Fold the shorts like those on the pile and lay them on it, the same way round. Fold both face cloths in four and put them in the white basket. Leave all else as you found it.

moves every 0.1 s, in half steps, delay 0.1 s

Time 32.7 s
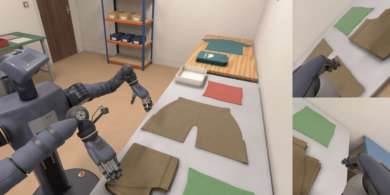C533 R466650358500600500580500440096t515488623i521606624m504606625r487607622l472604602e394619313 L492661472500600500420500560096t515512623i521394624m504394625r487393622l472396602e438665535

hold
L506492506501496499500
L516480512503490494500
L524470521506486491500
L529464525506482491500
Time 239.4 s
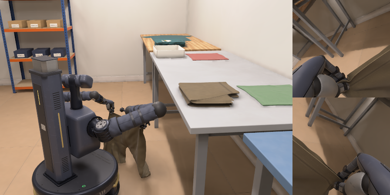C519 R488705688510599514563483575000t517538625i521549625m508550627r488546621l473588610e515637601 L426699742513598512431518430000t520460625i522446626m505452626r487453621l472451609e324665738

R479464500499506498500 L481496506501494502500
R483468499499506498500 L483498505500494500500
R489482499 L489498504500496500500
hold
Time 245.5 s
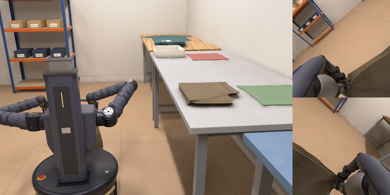C519 R389697736498599517487483598000t517539625i521549625m508550627r488546621l473588610e472631704 L309696726498598518513518402000t519460625i523446626m505452626r487453621l472451609e248664646

R500478500e500478500 L500478500e500478500
R500474500e500474500 L500474500e500472500
R500466500e500468500 L499466498e499466498
R500460500e500462500 L499460498e499462498
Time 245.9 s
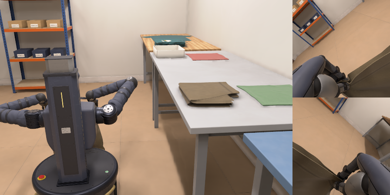C519 R389691736498598517487483598000t517539625i521549625m508550627r488546621l473588610e471625704 L309691726498598518513518402000t519460625i523446626m505452626r487453621l472451609e248658646

R500454500e500458500 L499454498e499458498
R500450500e501454497 L500450500e500454500
R500450500e501454497 L500450500e500456500
R502452499e501456497 L500452500e500458500
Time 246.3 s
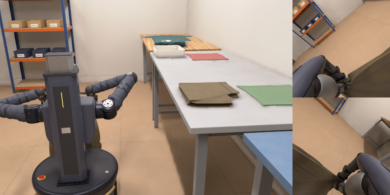C519 R389681736498598517487483598000t517539625i521549625m508550627r488546621l473588610e471616703 L309680726498598518513518402000t519460625i523446626m505452626r487453621l472451609e248648646

R502454499e502458499 L500454500e500458500
R499454498e502456499 L500454500e500456500
R500458500e500458500 L499458498e499458498
R500460500e500458500 L497460499e499458498
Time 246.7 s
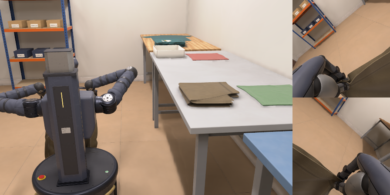C519 R389671736498598517487483598000t517539625i521549625m508550627r488546621l473588610e472606703 L309671726498598518513518402000t519460625i523446626m505452626r487453621l472451609e248639646

R502458499e500458500 L498458501e500458500
R500454500e500456500 L500454500e500456500
R500454500e502456499 L500454500e500454500
R500458500e500458500 L500458500e500456500
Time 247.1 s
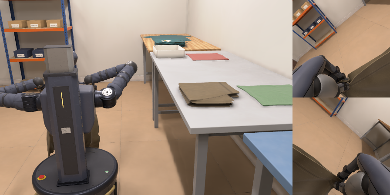C519 R389661736498598517487483598000t517539625i521549625m508550627r488546621l473588610e472597703 L309661726498598518513518402000t519460625i523446626m505452626r487453621l472451609e248630646

R502456499e502458499 L500456500e500458500
R502454499e502456499 L500454500e500456500
R501452497e501454497 L499452498e500454500
R499458498e500458500 L499458498e500458500
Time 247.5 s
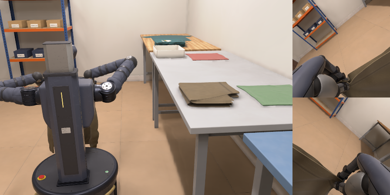C519 R389652736498598517487483598000t517539625i521549625m508550627r488546621l473588610e472587703 L309652726498598518513518402000t519460625i523446626m505452626r487453621l472451609e248620646

R500458500e500458500 L500458500e500460500
R501458502e500458500 L500458500e500458500
R500454500e502458499 L500454500e500456500
R500456500e502458499 L500456500e500458500
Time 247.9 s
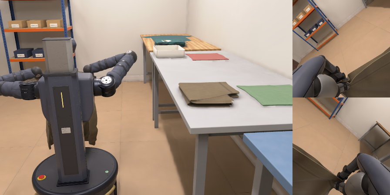C519 R389643736498598517487483598000t517539625i521549625m508550627r488546621l473588610e472578703 L309643726498598518513518402000t519460625i523446626m505452626r487453621l472451609e248611646

R502458499e500458500 L500458500e500458500
R502458499e500456500 L500458500e500456500
R500454500e500456500 L499454498e500454500
R500454500e500456500 L499454498e500456500
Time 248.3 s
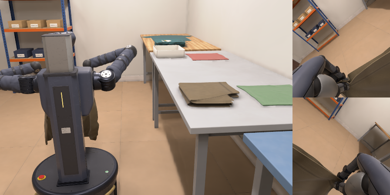C519 R389633736498598517487483598000t517539625i521549625m508550627r488546621l473588610e472569703 L309633726498598518513518402000t519460625i523446626m505452626r487453621l472451609e248601646

R499454498e500456500 L500454500e500456500
R501456497e502456499 L500456500e500456500
R502456499e502456499 L500456500e500456500
R500454500e502454499 L499454498e500456500
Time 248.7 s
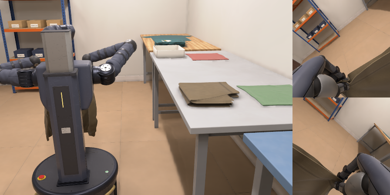C519 R389624736498598517487483598000t517539625i521549625m508550627r488546621l473588610e472559703 L309624726498598518513518402000t519460625i523446626m505452626r487453621l472451609e248592646

R500456500e500456500 L500454500e500456500
R500456500e500456500 L500456500e500456500
R500454500e502456499 L500454500e500454500
R500454500e502456499 L499456498e500456500
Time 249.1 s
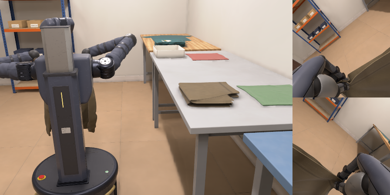C519 R389614736498598517487483598000t517539625i521549625m508550627r488546621l473588610e472550703 L309614726498598518513518402000t519460625i523446626m505452626r487453621l472451609e248582646

R502456499e502458499 L499456498e500458500
R502456499e502458499 L500456500e500458500
R500456500e500456500 L500456500e500456500
R500458500e500456500 L500460500e500456500
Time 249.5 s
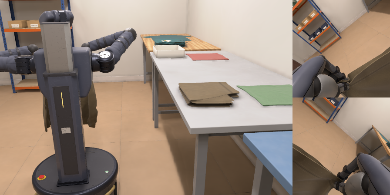C519 R389605736498598517487483598000t517539625i521549625m508550627r488546621l473588610e472540703 L309605726498598518513518402000t519460625i523446626m505452626r487453621l472451609e248573646

R500464500e499460503 L500464500e499458498
R501472497e499466503 L500470500e499464498
R501478497e500476500 L499478498e499474498
R500484500e502484499 L499484498e500484500
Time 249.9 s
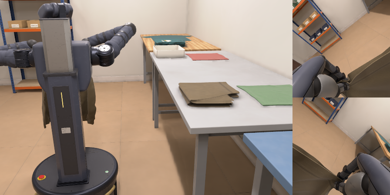C519 R389599736498598517487483598000t517539625i521549625m508550627r488546621l473588610e471533704 L309598726498598518513518402000t519460625i523446626m505452626r487453621l472451609e248565646

R500488500 L500488500
hold
L500498500
hold
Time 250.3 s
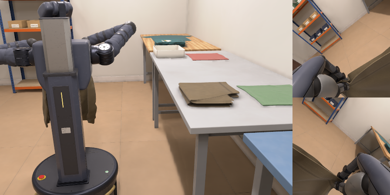C519 R389597736498598517487483598000t517539625i521549625m508550627r488546621l473588610e471532704 L309597726498598518513518402000t519460625i523446626m505452626r487453621l472451609e248564646

hold
hold
hold
hold
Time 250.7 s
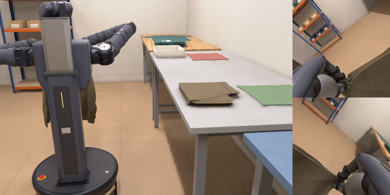C519 R389597736498598517487483598000t517539625i521549625m508550627r488546621l473588610e471532704 L309597726498598518513518402000t519460625i523446626m505452626r487453621l472451609e248564646

hold
hold
hold
hold
hold
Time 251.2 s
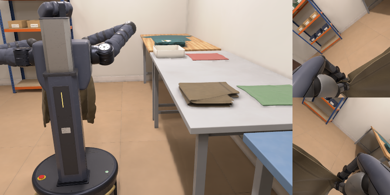C519 R389597736498598517487483598000t517539625i521549625m508550627r488546621l473588610e471532704 L309597726498598518513518402000t519460625i523446626m505452626r487453621l472451609e248564646

hold
hold
hold
hold
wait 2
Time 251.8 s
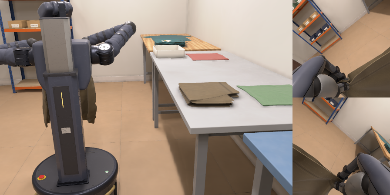C519 R389597736498598517487483598000t517539625i521549625m508550627r488546621l473588610e471532704 L309597726498598518513518402000t519460625i523446626m505452626r487453621l472451609e248564646

hold
hold
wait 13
R500496500 L500496500
R500486500e500486500 L500486500e500486500
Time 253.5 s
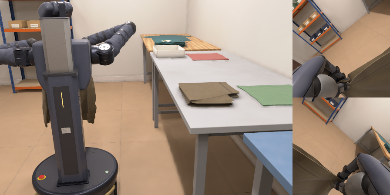C519 R389597736498598517487483598000t517539625i521549625m508550627r488546621l473588610e471532704 L309597726498598518513518402000t519460625i523446626m505452626r487453621l472451609e248564646

R500470500e500472500 L499470498e499470498
R502456499e502460499 L499456498e500460500
R502448499e503454497 L499448498e501456502
R502450499e501454497 L500450500e501454502
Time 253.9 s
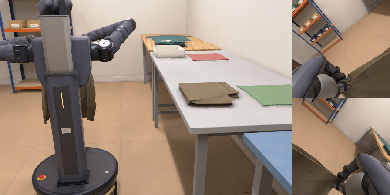C519 R389588736498598517487483598000t517539625i521549625m508550627r488546621l473588610e472524703 L309588726498598518513518402000t519460625i523446626m505452626r487453621l472451609e248557646

R500454500e502456499 L500454500e500456500
R499454498e500456500 L500454500e500456500
R499456498e500456500 L500454500e500456500
R502458499e500458500 L499458498e500458500
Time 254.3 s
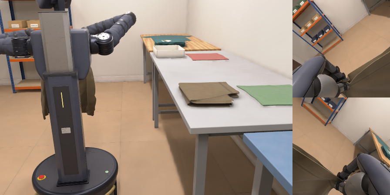C519 R389579736498598517487483598000t517539625i521549625m508550627r488546621l473588610e472514703 L309578726498598518513518402000t519460625i523446626m505452626r487453621l472451609e248547646

R502458499e502458499 L499458498e500456500
R502460499e500458500 L500460500e500458500
R500468500e499462503 L500468500e499460498
R500482500e499476503 L500482500e499474498
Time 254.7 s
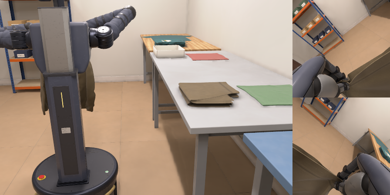C519 R389570736498598517487483598000t517539625i521549625m508550627r488546621l473588610e471505704 L309570726498598518513518402000t519460625i523446626m505452626r487453621l472451609e248538646

Re500492500
hold
hold
hold
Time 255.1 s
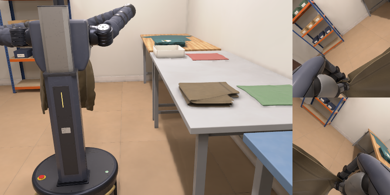C519 R389570736498598517487483598000t517539625i521549625m508550627r488546621l473588610e471504704 L309570726498598518513518402000t519460625i523446626m505452626r487453621l472451609e248537646

hold
L502498499
R502498499 B504500501
B511500501
B519500500
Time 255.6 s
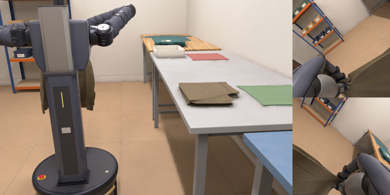C519 R389570738498598518487482598000t517539625i521549625m508550627r488546621l473588610e471504706 L309569727498598518513518403000t519460625i523446626m505452626r487453621l472451609e248537648

B527500500
B535500500
B542500501
B548500501
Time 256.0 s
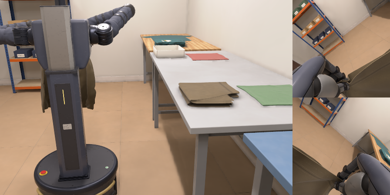C519 R387570752498598517487482598000t517539625i521549625m508550627r488546621l473588610e469504720 L307570742498598518513518402000t519460625i523446626m505452626r487453621l472451609e246537662

B553500500
B558500500
B563500501
B567500501
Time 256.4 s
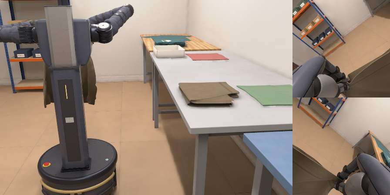C519 R383570777498598517487483598000t517539625i521549625m508550627r488546621l473588610e466504745 L304570766498598518513518403000t519460625i523446626m505452626r487453621l472451609e242537687

B569500500
B570500500
B571500501
B571500501
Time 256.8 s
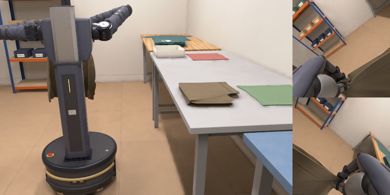C519 R379570807498598517487483598000t517539625i521549625m508550627r488546621l473588610e462504775 L300570797498598518513518403000t519460625i523446626m505452626r487453621l472451609e238537717

B570500501
B568500500
B566500500
B562500500
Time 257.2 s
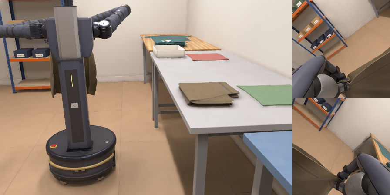C519 R375570837498599517487483598000t517539625i521549625m508550627r488546621l473588610e458504805 L295570826498598517514518402000t519460625i523446626m505452626r487453621l472451609e234537746

B557500501
B551500501
B545500500
B539500500
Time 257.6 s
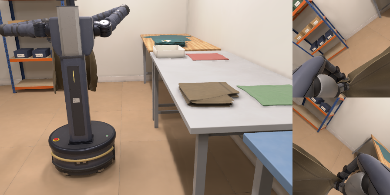C519 R372570860498599517487483598000t517539625i521549625m508550627r488546621l473588610e454504827 L292570849498598517514517402000t519460625i523446626m505452626r487453621l472451609e231537768

B532500500
B524500500
B516500500
B508500500
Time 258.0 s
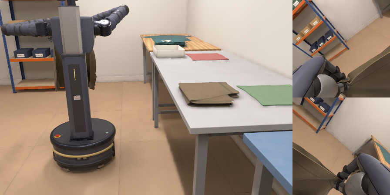C519 R370570871498599517487483598000t517539625i521549625m508550627r488546621l473588610e453504838 L291570860498598517514517402000t519460625i523446626m505452626r487453621l472451609e230537779

B502500499
B499500495
B499500488
B500500482
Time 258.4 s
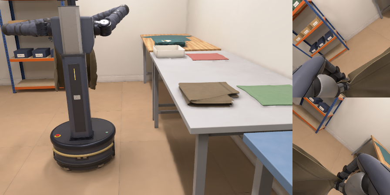C519 R372570871499598517488483598000t517539625i521549625m508550627r488546621l473588610e454504838 L292570861498598518512518402000t519460625i523446626m505452626r487453621l472451609e230537782

B500500476
B500500471
B500500466
L502498499 B500500461
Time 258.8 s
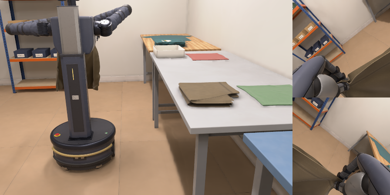C519 R383570870500598517496483598000t517539625i521549625m508550627r488546621l473588610e462504830 L302570867500598518504518402000t520460625i523446626m505452626r487453621l472451609e234537793

R504498499 B500500456
B500500451
B500500446
B500500442
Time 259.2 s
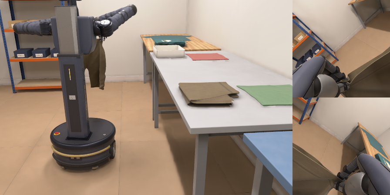C519 R401570866502598517511483598000t517539625i521549625m508550627r488546621l473588610e473504815 L321570875502598518490518402000t520460625i523446626m505452626r487453621l472451609e242537812

B500500438
B500500434
L502498499 B500500430
B500500427
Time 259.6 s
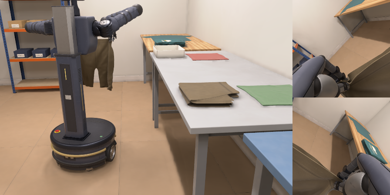C519 R424570857506598516530483594000t517538625i521549625m508550627r488546621l473588610e485504793 L348570882506598517471518406000t520460625i523446626m505452626r487453621l472451609e258537835

B500500424
B500500422
B500500420
R501498497500502500500 B500500418
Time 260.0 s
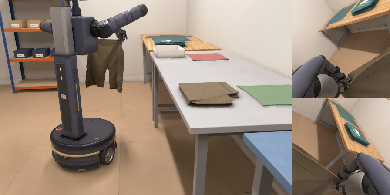C519 R449570841509598515551483584000t517538625i521549625m508550627r488546621l473588610e493504764 L380570882509598515450518415000t520460625i523446626m505453626r487453621l472451609e282537858

B500500416
B500500414
B500500414
B500500414
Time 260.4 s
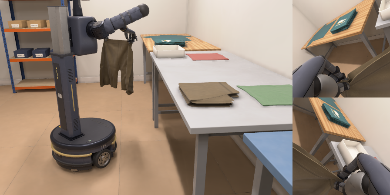C519 R471570816513599511571483568000t517538625i521549625m508550627r488546621l473588610e493504731 L415570874513598512430518431000t520460625i523446626m505453626r487453621l472451609e314537876

B500500414
B500500413
B500500414
B500500416
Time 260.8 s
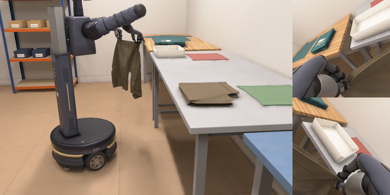C519 R486570787515599508586483547000t516539625i521549625m508551627r488546621l473588610e486504698 L447570857515598508414518452000t521460625i523446626m505453626r487453621l472451609e350537885

B500500418
B500500420
B500500422
B500500424
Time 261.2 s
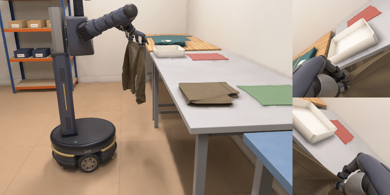C519 R492570757517599504595483525000t516539625i521549625m508551627r488546621l473588610e471504671 L471570835517598504405518474000t521460625i523446627m505454626r487453621l472451609e384537885

B500500427
B500500431
B500500435
B500500439
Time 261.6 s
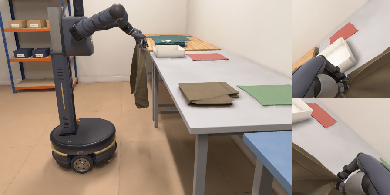C519 R492570730517599500598483504000t516539625i521549625m509551627r488546621l473588610e453504651 L488570811518598501402518494000t521460625i523446627m505454626r487453621l472451609e413537878

B500500443
R500500500 B500500447
B500500452
L499498503 B500500457
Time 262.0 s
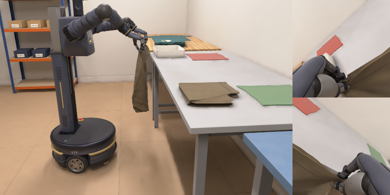C519 R488570710517598497598483488000t516539625i521549625m509551627r488546621l473588610e437504638 L497570790518598498402518510000t521459625i523446627m505454625r487453621l472451609e434537869

R499498503 B500500462
B500500468
B500500473
L499500503 B500500478
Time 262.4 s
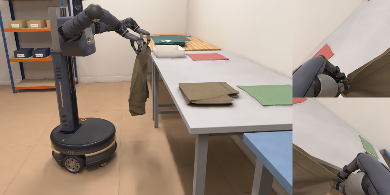C519 R484570698517598496596483479000t516539625i521549625m509551627r488546621l473588610e426504632 L501570777517598496404518520000t521459625i523446627m505454625r487453621l472451609e446537861

R500498500500498500500 B500500484
R501498502 B500500490
hold
hold
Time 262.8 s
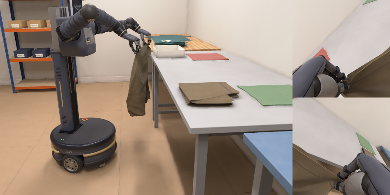C519 R482570694517599495596483476000t516539625i521549625m509551627r488546621l473588610e422504630 L502570772517598496404518524000t521459625i523446627m505454625r487453621l472451609e450537859

hold
B500500500
hold
hold
